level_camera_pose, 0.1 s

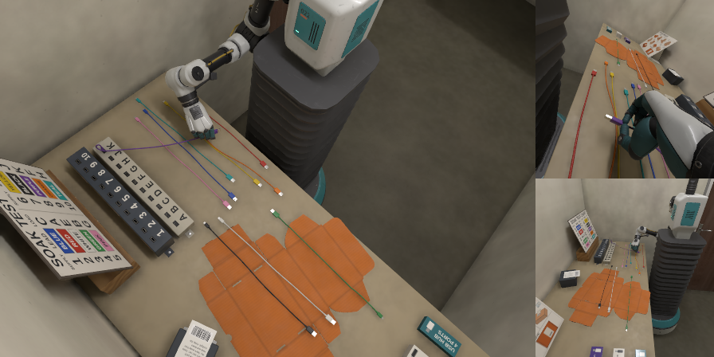R -77 1175 673, 21 97 -10, 43 -18 -89, 0, tips 17 38 106, 19 51 108, 7 45 64, -10 42 57, -21 41 52. Base. Camera 2041, 10 91 40, 99 -11 0
R481794418521597490543482411000t500500500i500500500m500500500r500500500l500500500 B500500500

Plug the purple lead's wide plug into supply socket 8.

R484795418520594474544467416000t501506497i501495496
